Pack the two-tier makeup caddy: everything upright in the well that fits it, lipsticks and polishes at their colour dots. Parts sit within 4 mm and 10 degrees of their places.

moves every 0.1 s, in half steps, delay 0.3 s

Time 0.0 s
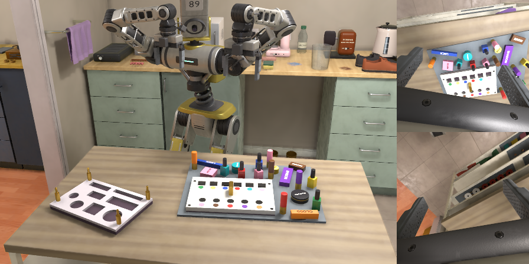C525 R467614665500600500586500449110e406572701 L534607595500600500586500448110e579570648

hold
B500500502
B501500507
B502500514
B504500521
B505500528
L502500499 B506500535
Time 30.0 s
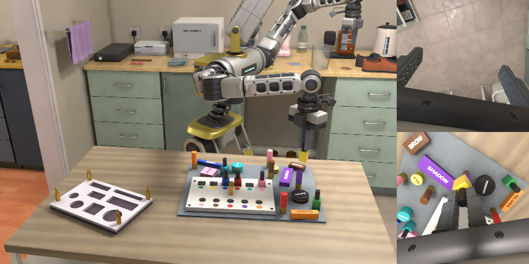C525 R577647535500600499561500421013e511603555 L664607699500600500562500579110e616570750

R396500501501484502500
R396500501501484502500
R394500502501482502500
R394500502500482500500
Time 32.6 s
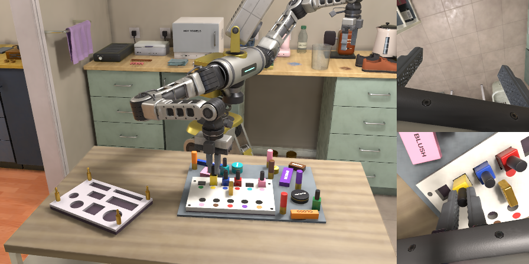C525 R507668536500600500591500459013e449626577 L664607699500600500562500579110e616570750

R500508500
R500508500
hold
hold
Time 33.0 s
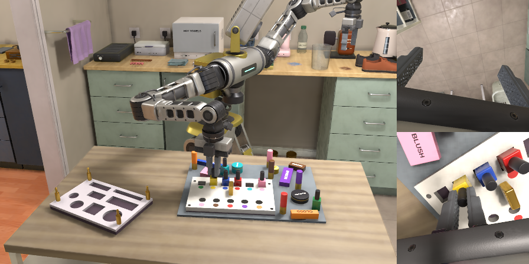C525 R507671536500600500591500459013e449626577 L664607699500600500562500579110e616570750

R500500500
hold
R500500500500500500510
R500500500500500500508
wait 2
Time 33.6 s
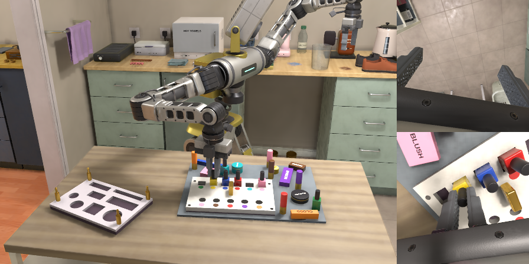C525 R507672536500600500591500459013e449626577 L664607699500600500562500579110e616570750

R500498500
R500484500
R501470502
R505460511500502500500
R511458523500504500508
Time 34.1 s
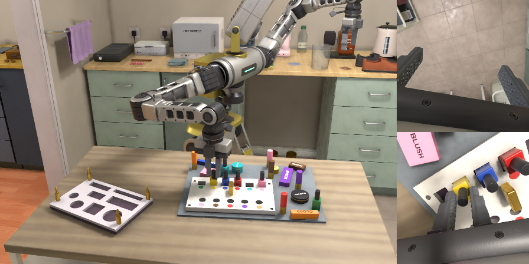C525 R507671536500600500591500459021e449626577 L664607699500600500562500579110e616570750

R526466550500506500500
R537480573500510500500
R538494579500512500500
R534504570500510500500e505504496
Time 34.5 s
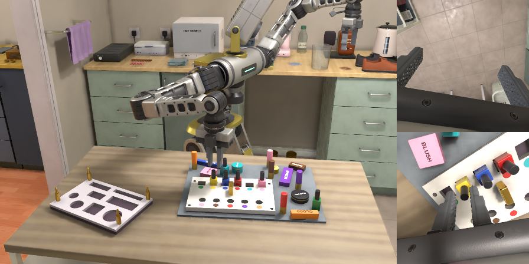C525 R509663540500600500590500457029e450625576 L664607699500600500562500579110e616570750

R524512546502508499500
R513518523
R504512509
hold
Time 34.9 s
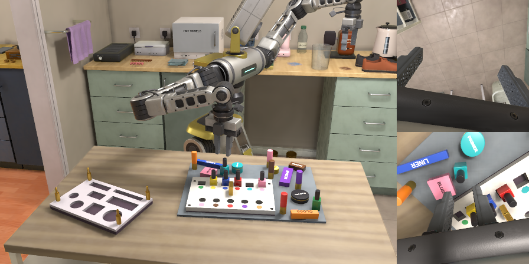C525 R517662555500600499587500450029e450625576 L664607699500600500562500579110e616570750

hold
hold
R500516500500502500500
R500532500
R499536498501502502500
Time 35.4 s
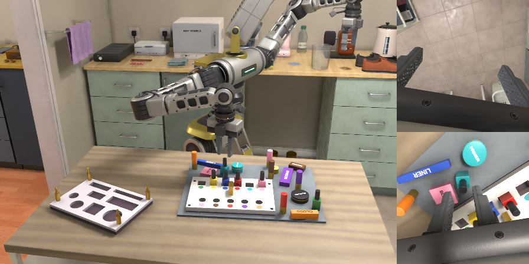C525 R518664557500600500586500449029e450625576 L664607699500600500562500579110e616570750

R499532498
R500524500
R500514500
R500506500
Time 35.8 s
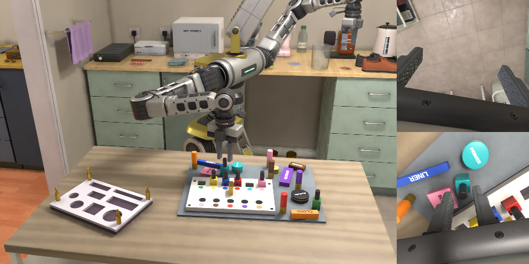C525 R518669557500600500586501448029e449625576 L664607699500600500562500579110e616570750

hold
hold
R500500500498500501481
hold
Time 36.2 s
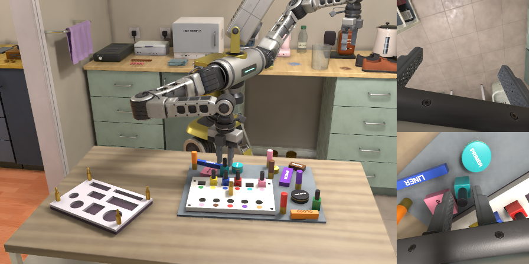C525 R518673557500600501586501448029e449625577 L664607699500600500562500579110e616570750

hold
hold
R500496500502500499496
R500484500499498498500
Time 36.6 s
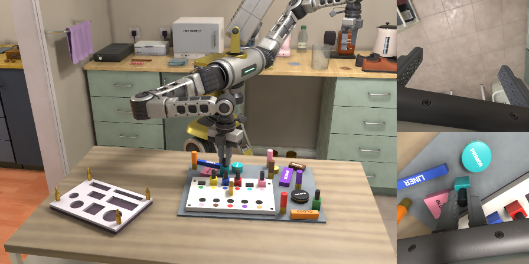C525 R518673557499600500586501448013e449625577 L664607699500600500562500579110e616570750

R501466497499496498500
R506440490500490500500
R516422479500484500500
R534426459500476500500
R547442440501472502500
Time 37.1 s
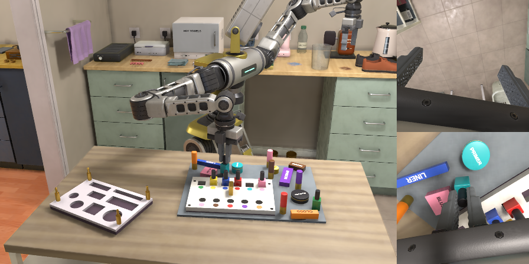C525 R518669557500600500586500449013e449625577 L664607699500600500562500579110e616570750

R555458429500470500500
R556474427500468500500e562462462
R548504437498468501500e549470472
R536534450497468499500e534482484
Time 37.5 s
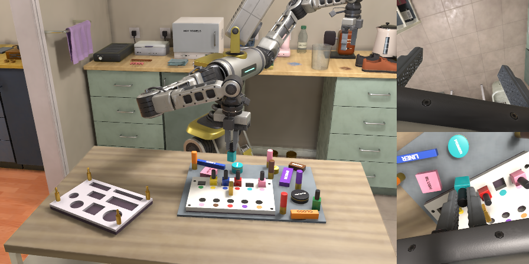C525 R525654548500600500593500465013e459619568 L664607699500600500562500579110e616570750

R522560467499472498500e515502490
R512572483499476498500e505510497
R504562494498482501500
R501538497498490501500
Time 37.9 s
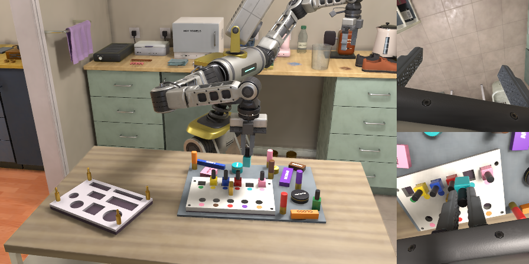C525 R535654535500600500599500488013e470613561 L664607699500600500562500579110e616570750

R500518500
hold
hold
hold
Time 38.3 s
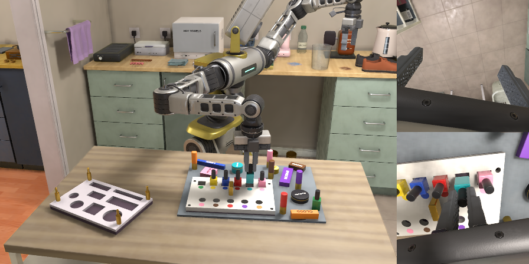C525 R537666532500600500600500502013e471615561 L664607699500600500562500579110e616570750

R501502502
R501504502
R500508500
R500508500
R500508500
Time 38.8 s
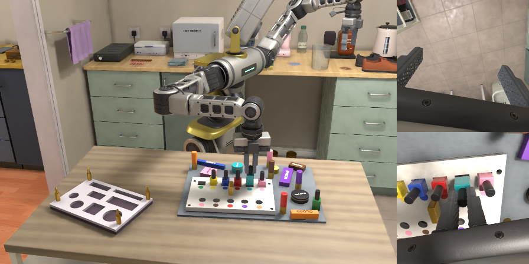C525 R537667533500600500600500502013e471615561 L664607699500600500562500579110e616570750

R498510501
R498510501
R500510500
R502508499
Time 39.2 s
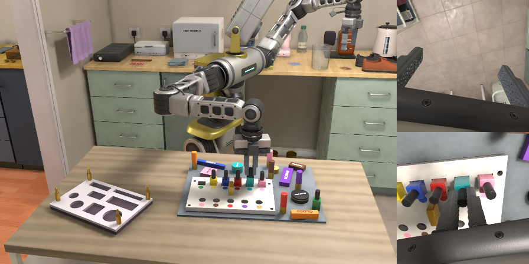C525 R537669533500600500600500502013e471615561 L664607699500600500562500579110e616570750

R500508500
R500506500
hold
hold
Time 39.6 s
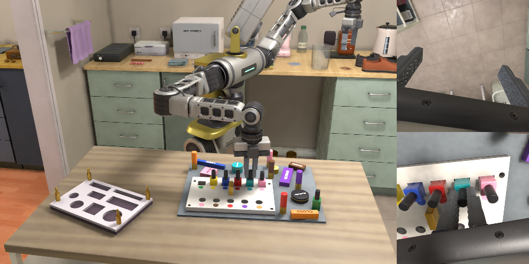C525 R537671533500600500600500502013e471615561 L664607699500600500562500579110e616570750

R500500500500500500510
R500500500500500500508
hold
hold
R500498500
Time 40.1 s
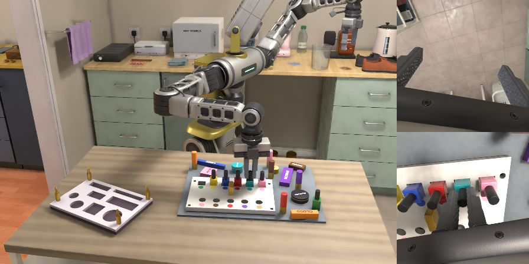C525 R537672533500600500600500502013e471616561 L664607699500600500562500579110e616570750

R500486500
R500472500
R501462502
R507460505500500500514
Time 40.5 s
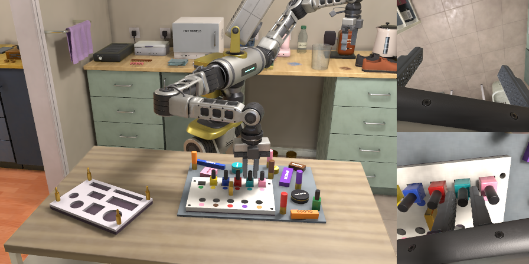C525 R537671533499600500600501502021e471615561 L664607699500600500562500579110e616570750

R526468521
R545478538500502500500
R562486550
R568494558502504499500
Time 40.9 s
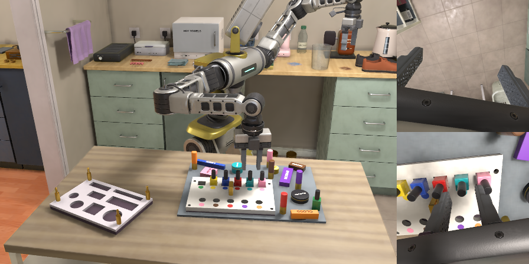C525 R538663534500600500600500502035e471614561 L664607699500600500562500579110e616570750

R563500554e549480486
R551506542500502500500e541482489
R530514526
R512520512
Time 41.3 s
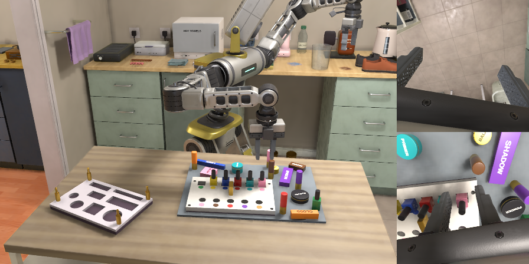C525 R551661545500600500600500500035e479611558 L664607699500600500562500579110e616570750

hold
R500504500
hold
hold
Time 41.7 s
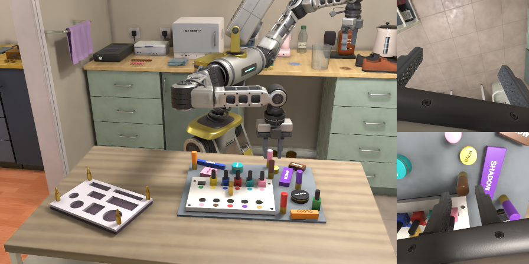C525 R557664550499600500600501499035e485609556 L664607699500600500562500579110e616570750

R499512498
R499524498500502500500
R499530498
R500530500
R500522500
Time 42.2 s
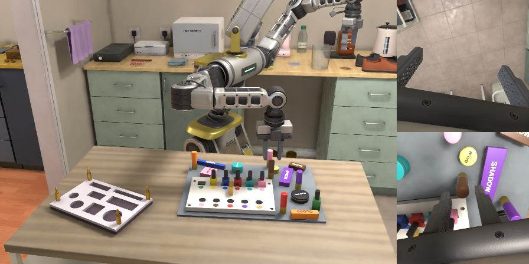C525 R557666550500600500600500499035e485610556 L664607699500600500562500579110e616570750

R500512500
R500506500
hold
hold
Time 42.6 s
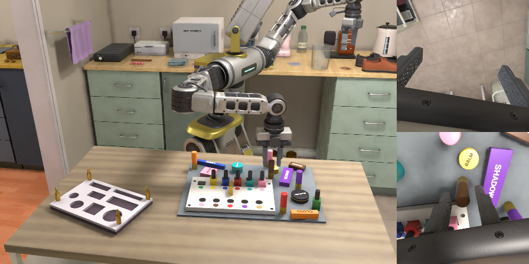C525 R557671550500600500600500498035e485612556 L664607699500600500562500579110e616570750

R500500500500500500480
hold
hold
hold
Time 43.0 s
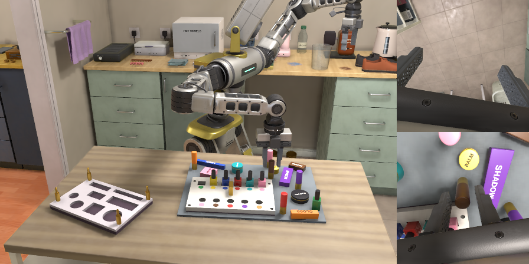C525 R557672550500600500600500498032e485612556 L664607699500600500562500579110e616570750

R500496500500500500495
R499484498
R497466499
R490440494
R480422485
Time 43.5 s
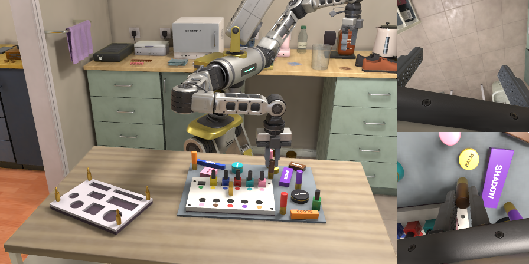C525 R557671550500600500600500498018e485612556 L664607699500600500562500579110e616570750

R460424468
R443438454
R429462443
R422482438
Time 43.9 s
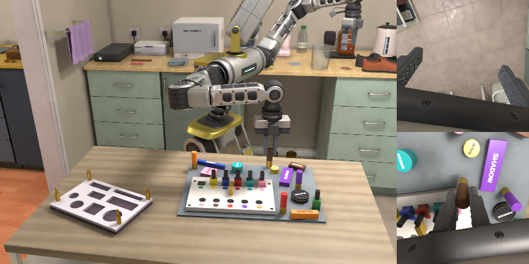C525 R554657547500600500600500498018e483610557 L664607699500600500562500579110e616570750

R418494435
R417498433
R416502436
R418506435
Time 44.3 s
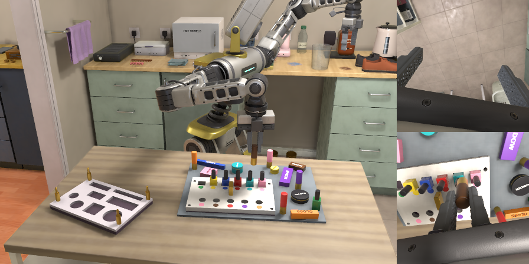C525 R538650534500600500600500498018e474611560 L664607699500600500562500579110e616570750

R422520438
R426536442
R445552455
R467562472
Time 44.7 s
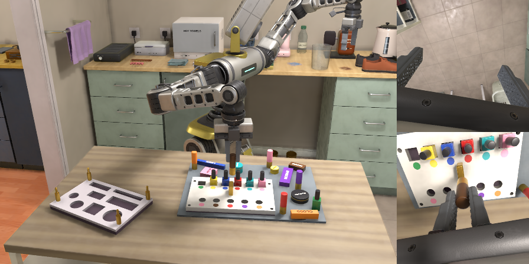C525 R519651520500600500600500498018e466615563 L664607699500600500562500579110e616570750

R485554487
R494536496
R500518500
hold
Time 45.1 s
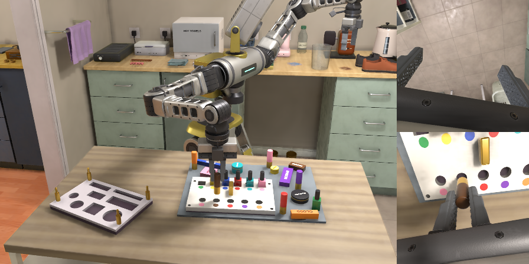C525 R509662511500600500600500498018e463618565 L664607699500600500562500579110e616570750

hold
hold
hold
hold
R500502500
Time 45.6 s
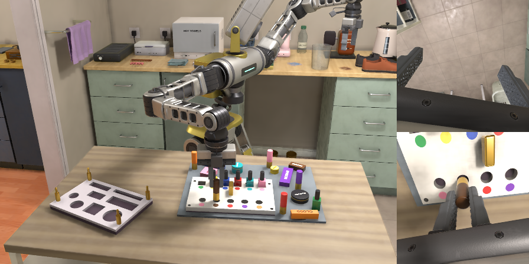C525 R509666511500600500600500498018e462618566 L664607699500600500562500579110e616570750

R501504502
R501508502
R500510500
R500510500
R500508500
R500508500
